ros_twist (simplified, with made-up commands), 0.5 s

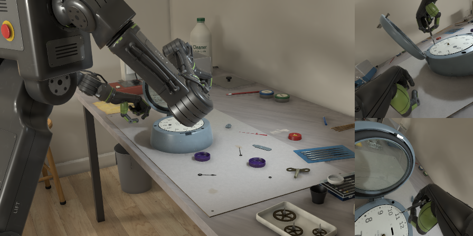R 499 -167 125, 11 -5 -99, 99 10 10, 0, tips 18 35 106, 19 53 108, 7 45 63, -10 43 56, -22 42 51. L 449 45 26, 16 -34 -93, -83 47 -31, 3, tips 17 -34 107, 18 -60 107, 6 -43 74, -10 -40 66, -21 -39 59. Base. Camera -638 -989 554, 74 59 -33, 61 -79 -4

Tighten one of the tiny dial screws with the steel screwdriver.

right_twist: {linear: {x: -0.003, y: 0.001, z: -0.001}, angular: {x: 0.00, y: -0.01, z: -1.27}}
right_gripper: {position: 0.000}
right_thumb: {thumb_x: 0.000, thumb_y: 0.000, thumb_z: 0.000}
right_index: {index_x: 0.000, index_y: 0.000, index_z: 0.000}
right_middle: {middle_x: 0.000, middle_y: 0.000, middle_z: 0.000}
right_ring: {ring_x: 0.000, ring_y: 0.000, ring_z: 0.000}
right_little: {little_x: 0.000, little_y: 0.000, little_z: 0.000}
left_twist: {linear: {x: 0.001, y: 0.002, z: 0.000}, angular: {x: 0.00, y: 0.00, z: 0.00}}
left_gripper: {position: 0.003}
left_thumb: {thumb_x: 0.000, thumb_y: 0.000, thumb_z: 0.000}
left_index: {index_x: 0.000, index_y: 0.000, index_z: 0.000}
left_middle: {middle_x: 0.000, middle_y: 0.000, middle_z: 0.000}
left_ring: {ring_x: 0.000, ring_y: 0.000, ring_z: 0.000}
left_little: {little_x: 0.000, little_y: 0.000, little_z: 0.000}
cmd_vel: {linear: {x: 0.000, y: 0.000}, angular: {z: 0.000}}
